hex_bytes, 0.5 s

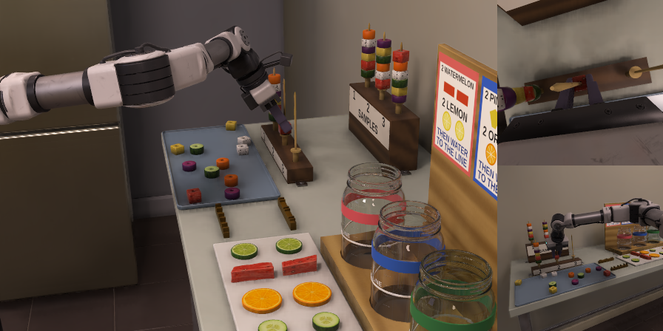R 61 559 1563, 50 86 9, 18 0 -98, 23. Base. Camera 643, -1 39 92, 100 4 0

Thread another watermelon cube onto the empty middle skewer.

7F8800805801817801A6E800800800
